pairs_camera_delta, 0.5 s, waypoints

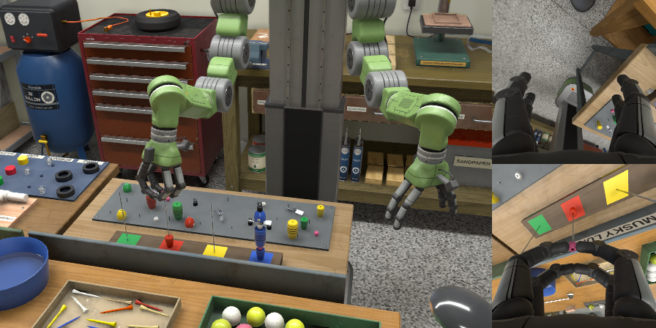R -212 83 1248, -12 94 31, 81 28 -52, 7, tips 19 -13 130, 18 10 131, -18 6 130, -18 -6 130. L 410 116 1203, 3 87 50, -95 18 -26, 126, tips 18 74 147, 18 -74 147, -18 -74 147, -18 74 147. Base. Camera 871, -2 -87 -50

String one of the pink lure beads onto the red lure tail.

R: position x=+2 y=+55 z=+31 rotation rx=-12.0 ry=-4.2 rz=+7.8 grip=-7 thumb thumb_x=+0 thumb_y=+5 thumb_z=-3 index index_x=+0 index_y=-9 index_z=-4 middle middle_x=+0 middle_y=-7 middle_z=-4 ring ring_x=+0 ring_y=+7 ring_z=-4 | base forward=+0 left=+0 turn_left=+0.0
